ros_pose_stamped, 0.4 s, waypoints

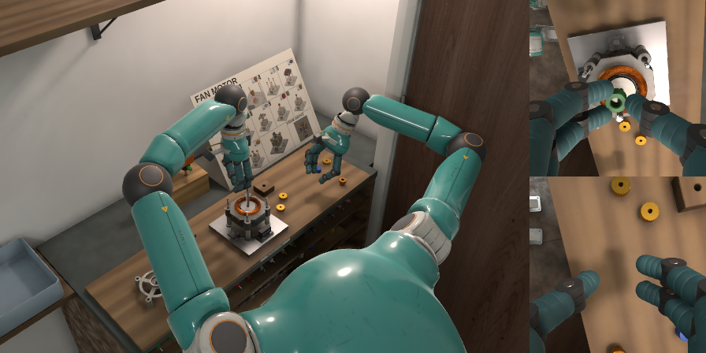R 501 -313 104, 9 40 -91, 99 0 10, 28, tips 0 -23 146, 12 22 147, -12 22 147. L 506 -57 188, -5 1 -100, 100 -2 -5, 9, tips 0 14 145, 12 -11 146, -12 -12 146. Base. Camera -371 440 1046, 64 -42 -64, -56 -83 -1
right_pose: {position: {x: 0.5007, y: -0.3133, z: 0.1036}, orientation: {x: -0.683, y: -0.699, z: -0.180, w: 0.111}}
right_gripper: {position: 0.0281}
right_thumb: {thumb_x: 0.0000, thumb_y: -0.0230, thumb_z: 0.1456}
right_index: {index_x: 0.0115, index_y: 0.0224, index_z: 0.1471}
right_middle: {middle_x: -0.0115, middle_y: 0.0220, middle_z: 0.1466}
left_pose: {position: {x: 0.5059, y: -0.0572, z: 0.1878}, orientation: {x: -0.716, y: -0.698, z: 0.016, w: 0.019}}
left_gripper: {position: 0.0086}
left_thumb: {thumb_x: 0.0000, thumb_y: 0.0142, thumb_z: 0.1448}
left_index: {index_x: 0.0115, index_y: -0.0114, index_z: 0.1461}
left_middle: {middle_x: -0.0115, middle_y: -0.0117, middle_z: 0.1462}
base: {forward: 0.0000, left: 0.0000, turn_left: 0.000}

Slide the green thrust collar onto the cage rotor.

right_pose: {position: {x: 0.4996, y: -0.3947, z: 0.0727}, orientation: {x: -0.738, y: -0.673, z: -0.041, w: 0.011}}
right_thumb: {thumb_x: 0.0000, thumb_y: -0.0235, thumb_z: 0.1456}
right_index: {index_x: 0.0115, index_y: 0.0225, index_z: 0.1470}
right_middle: {middle_x: -0.0115, middle_y: 0.0217, middle_z: 0.1465}
left_pose: {position: {x: 0.5102, y: -0.0846, z: 0.1952}, orientation: {x: -0.703, y: -0.710, z: 0.015, w: 0.014}}
left_gripper: {position: 0.0000}
left_thumb: {thumb_x: 0.0000, thumb_y: 0.0098, thumb_z: 0.1433}
left_index: {index_x: 0.0115, index_y: -0.0078, index_z: 0.1447}
left_middle: {middle_x: -0.0115, middle_y: -0.0088, middle_z: 0.1451}
